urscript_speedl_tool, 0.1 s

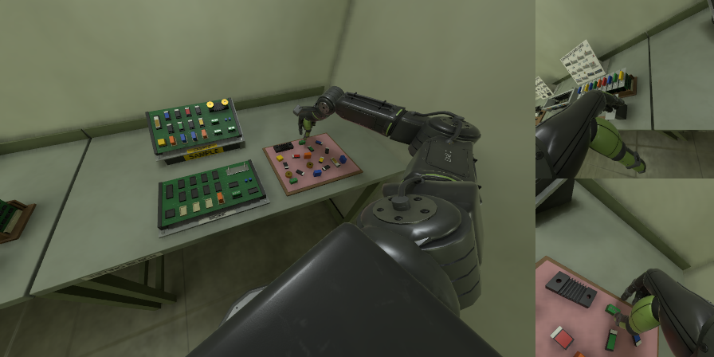R 152 473 630, 0 100 -2, -29 2 96, 13, tips 15 27 124, 16 66 126, 6 43 74, -10 41 66, -22 40 59. L -553 261 33, 1 100 0, 74 -1 -67, 96, tips 15 12 123, 21 -106 124, 4 -106 125, -13 -107 122, -28 -104 102. Base. Head -36 51. Camera 523, 0 77 63, 100 0 0

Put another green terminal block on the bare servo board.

speedl(in_tool([0.002, -0.004, -0.003, 0.00, 0.00, 0.00]), a=5) # right
rq_move(221) # right
set_thumb([0.000, 0.000, 0.000]) # right
set_index([0.000, 0.000, 0.000]) # right
set_middle([0.000, 0.000, 0.000]) # right
set_ring([0.000, 0.000, 0.000]) # right
set_little([0.000, 0.000, 0.000]) # right
speedl(in_tool([0.000, 0.000, 0.000, 0.00, 0.00, 0.00]), a=5) # left
rq_move(0) # left
set_thumb([0.000, 0.000, 0.000]) # left
set_index([0.000, 0.000, 0.000]) # left
set_middle([0.000, 0.000, 0.000]) # left
set_ring([0.000, 0.000, 0.000]) # left
set_little([0.000, 0.000, 0.000]) # left
set_base([0.000, 0.000, 0.00])
set_head([0.00, 0.00])
